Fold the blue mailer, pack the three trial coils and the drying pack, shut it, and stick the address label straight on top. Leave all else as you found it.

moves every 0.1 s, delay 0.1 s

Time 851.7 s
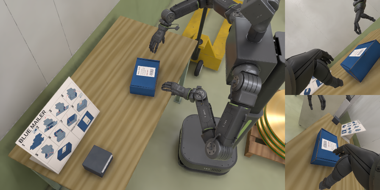C557 R531792538500600500437500422081t512488602i518590604m504592604r489592601l476589585e613735583 L542794453446579531568562461060t513497605i518425605m503425606r490423602l477424591e591769354

hold
hold
R500500499
hold
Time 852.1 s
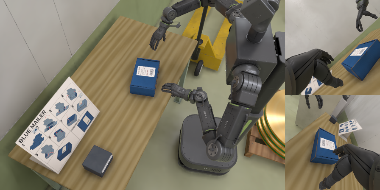C557 R531792539500600500436500423081t512488602i518590604m504592604r489592601l476589585e613735583 L542793451446579531568562461060t513497605i518425605m503425606r490424602l477424591e591768353

hold
hold
hold
L502500499
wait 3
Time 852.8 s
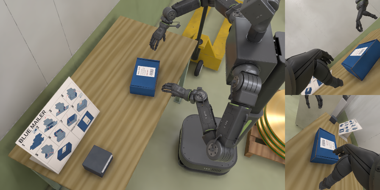C557 R531792539500600500436500423081t512488602i518590604m504592604r489592601l476589585e613735583 L542793451446579531568562461060t513497605i518425605m503425606r490424602l477424591e591768353

hold
hold
hold
hold
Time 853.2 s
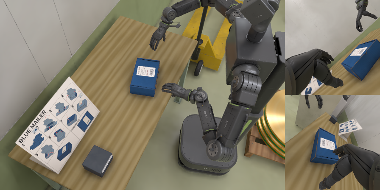C557 R531792539500600500436500423081t512488602i518590604m504592604r489592601l476590585e613735583 L542793451446579531568562461060t513497605i518425605m503425606r490424602l477424591e591768353

hold
hold
hold
hold
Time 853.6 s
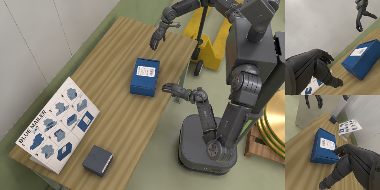C557 R531792539500600500436500423081t512488602i518590604m504592604r489592601l476590585e613735583 L542793451446579531568562461060t513497605i518425605m503425606r490424602l477424591e591768353

done
